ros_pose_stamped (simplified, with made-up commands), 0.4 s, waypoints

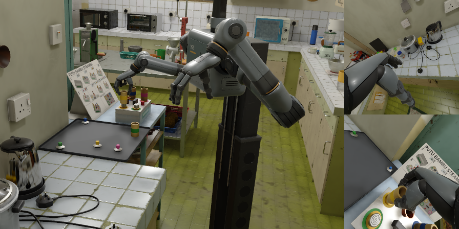R 296 -554 168, 1 0 -100, 94 -34 1, 32, tips 17 21 123, 26 69 125, 6 70 124, -13 42 56. L 381 471 457, 0 0 -100, -100 0 0, 96, tips 17 13 122, 29 -106 123, 6 -107 125, -18 -107 121. Base. Camera 879 1476 791, -38 -87 -33, -92 38 5
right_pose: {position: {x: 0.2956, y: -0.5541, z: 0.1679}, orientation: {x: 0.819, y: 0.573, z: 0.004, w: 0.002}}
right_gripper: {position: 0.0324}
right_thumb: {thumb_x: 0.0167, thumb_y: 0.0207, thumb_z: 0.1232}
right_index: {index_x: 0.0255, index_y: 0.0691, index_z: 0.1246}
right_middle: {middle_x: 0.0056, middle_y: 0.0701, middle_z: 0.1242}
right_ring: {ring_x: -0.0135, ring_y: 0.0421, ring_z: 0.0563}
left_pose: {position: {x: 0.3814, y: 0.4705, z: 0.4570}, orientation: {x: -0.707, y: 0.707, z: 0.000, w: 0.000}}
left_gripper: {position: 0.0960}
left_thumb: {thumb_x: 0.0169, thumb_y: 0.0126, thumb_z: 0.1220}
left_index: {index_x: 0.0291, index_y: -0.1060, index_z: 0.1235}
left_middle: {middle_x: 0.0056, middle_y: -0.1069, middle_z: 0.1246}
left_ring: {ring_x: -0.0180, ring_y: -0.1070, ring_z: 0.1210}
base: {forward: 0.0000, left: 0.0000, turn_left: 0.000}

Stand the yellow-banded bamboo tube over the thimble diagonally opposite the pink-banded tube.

right_pose: {position: {x: 0.2967, y: -0.5542, z: 0.1574}, orientation: {x: 0.820, y: 0.573, z: 0.004, w: 0.002}}
right_gripper: {position: 0.0179}
right_thumb: {thumb_x: 0.0189, thumb_y: 0.0388, thumb_z: 0.1191}
right_index: {index_x: 0.0246, index_y: 0.0595, index_z: 0.1224}
right_middle: {middle_x: 0.0056, middle_y: 0.0618, middle_z: 0.1219}
right_ring: {ring_x: -0.0133, ring_y: 0.0417, ring_z: 0.0570}
left_pose: {position: {x: 0.3813, y: 0.4707, z: 0.4569}, orientation: {x: -0.707, y: 0.707, z: 0.000, w: 0.000}}
